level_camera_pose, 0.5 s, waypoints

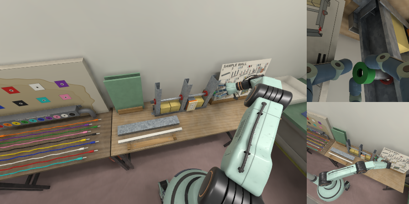R 485 609 611, -61 71 36, -77 -42 -49, 24, tips 0 -17 143, 20 8 145, -21 7 145. Base. Head -12 50. Camera 759, 0 77 64, 100 0 0
R621652403439571536423458451024t500500500i500500500m500500500 B500500500 E500500

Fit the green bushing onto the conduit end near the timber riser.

R620652403439571536423458451010i490498496m511499496
